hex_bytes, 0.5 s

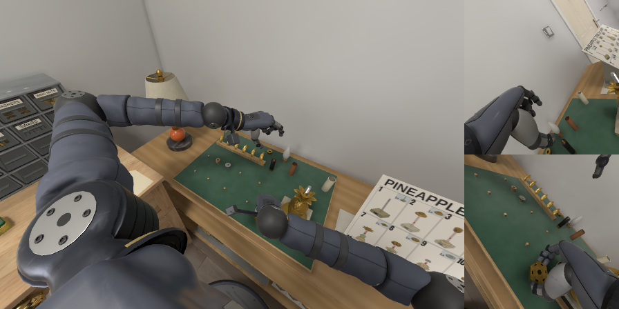R 101 576 262, 0 100 0, 22 0 98, 40, tips 15 19 124, 23 75 125, 6 75 125, -10 41 58, -21 40 53. L 134 365 436, 48 87 13, -84 50 -23, 42, tips 15 -8 125, 15 -85 125, 6 -44 74, -10 -40 66, -21 -39 59. Base. Camera 611, 0 71 70, 100 0 0

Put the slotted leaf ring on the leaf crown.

7CE80E2587F880774EBB98008008008008008008008008007F68137E67FB80C7EF800800800800800800926800800800800800800800800800800800800800800800800800800
